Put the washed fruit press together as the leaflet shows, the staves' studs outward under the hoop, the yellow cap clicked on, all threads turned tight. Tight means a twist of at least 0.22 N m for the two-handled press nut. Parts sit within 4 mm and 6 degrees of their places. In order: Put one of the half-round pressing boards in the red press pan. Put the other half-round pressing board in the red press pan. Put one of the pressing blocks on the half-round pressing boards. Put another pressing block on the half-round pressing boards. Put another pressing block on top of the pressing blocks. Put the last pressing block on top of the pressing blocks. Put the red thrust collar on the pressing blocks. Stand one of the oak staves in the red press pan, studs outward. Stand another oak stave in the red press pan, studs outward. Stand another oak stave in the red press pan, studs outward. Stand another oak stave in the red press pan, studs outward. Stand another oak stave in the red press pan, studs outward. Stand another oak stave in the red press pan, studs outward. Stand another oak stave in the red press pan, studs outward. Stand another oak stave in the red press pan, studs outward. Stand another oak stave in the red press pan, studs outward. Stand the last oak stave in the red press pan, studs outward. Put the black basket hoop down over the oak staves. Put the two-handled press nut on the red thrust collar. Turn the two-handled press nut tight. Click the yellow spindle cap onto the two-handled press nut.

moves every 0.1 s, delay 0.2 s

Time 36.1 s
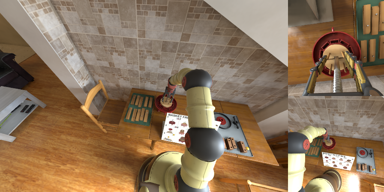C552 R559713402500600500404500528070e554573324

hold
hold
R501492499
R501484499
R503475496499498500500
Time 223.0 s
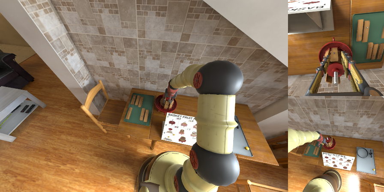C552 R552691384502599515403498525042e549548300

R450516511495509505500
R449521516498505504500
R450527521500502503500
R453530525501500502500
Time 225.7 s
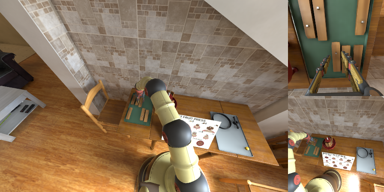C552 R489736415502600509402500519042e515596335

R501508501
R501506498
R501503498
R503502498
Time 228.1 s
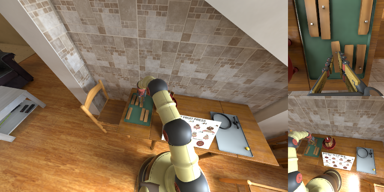C552 R492735415500600506401499515016e517596335

R500500499
hold
hold
hold
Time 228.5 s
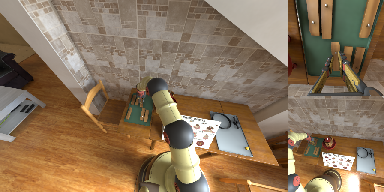C552 R491735415500599514400499507020e516593333

hold
hold
hold
hold
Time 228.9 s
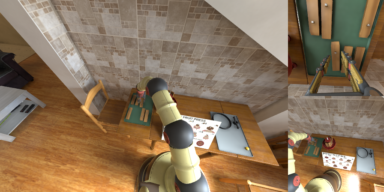C552 R491735414500599514400499507042e516593333

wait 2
R501500498
R502503498
R502508499500501500500
R502511499
R501513498500501500500
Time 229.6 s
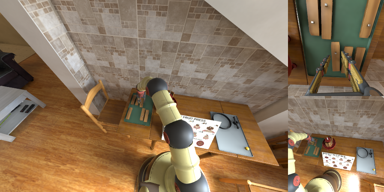C552 R491736414500599514400499507042e516593333

R501512499
R501509499
R501505498
R501501499
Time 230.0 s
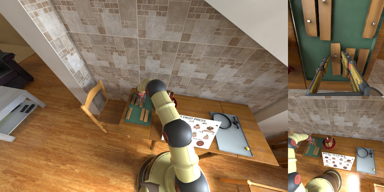C552 R492742414501599513400500509042e516598335

Re496502506
hold
R501498499500500500486
R501498498
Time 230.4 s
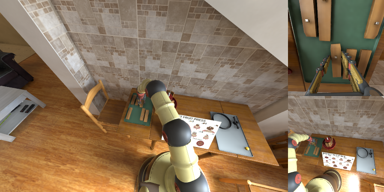C552 R492744414501599514400500509042e515599336

hold
hold
hold
hold
hold
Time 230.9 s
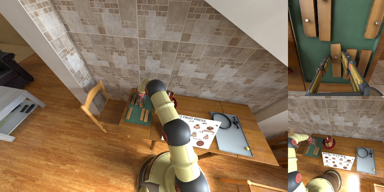C552 R492744414501599514400500509041e515598336

hold
hold
R501498499500500500490
hold
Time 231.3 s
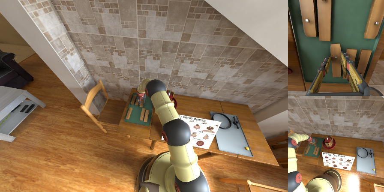C552 R492744414501599514400500509035e515598336

hold
hold
hold
hold
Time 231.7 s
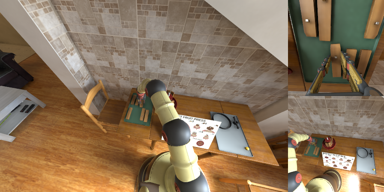C552 R492744414501599514400500509035e515598336

R501492499
R501484498499498498500
R504472498495491494500
R507464497490484488500
R512459495485477482500
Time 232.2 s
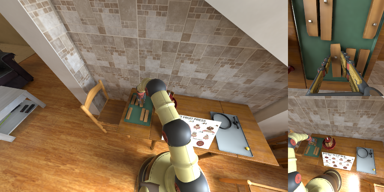C552 R492740414503599512400502506035e515596335

R518458493480472477500
R525459490477471474500
R531460488476472472500
R535462486475472471500
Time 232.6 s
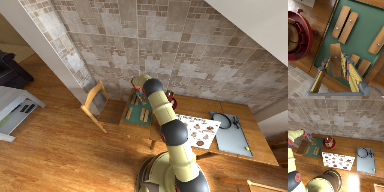C552 R498723412529595494409525467035e511596335

R536464486475472470500
R536468486475472469500
R534472487475472469500
R531479490475472470500
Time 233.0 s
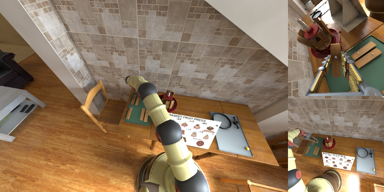C552 R513708406570570484447536424035e504603335

R529485493476473471500
R526492496478476475500
R524498499482481479500
R524501501489488486500
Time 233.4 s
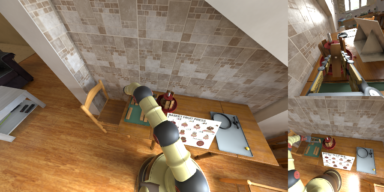C552 R526701403595530500495516401035e499608334

R524503501494494493500
R519502501
R513501500
R505499499500499500500
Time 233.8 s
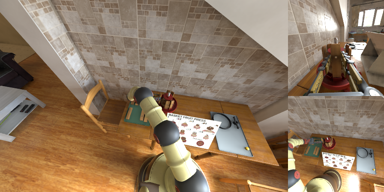C552 R536702404598514511511500401035e499611334

hold
hold
R501498499
hold
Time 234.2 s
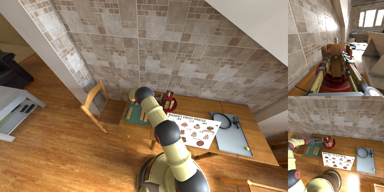C552 R538702404598514512512500401035e500611335

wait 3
R501499498
R502501498
R502502499
R501502499
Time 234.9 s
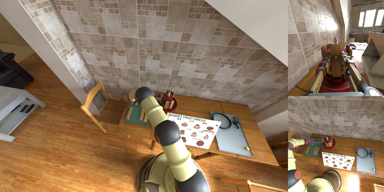C552 R538703404598514512512500401035e500611335

R501502498
R501502498
R501503499
R501504499
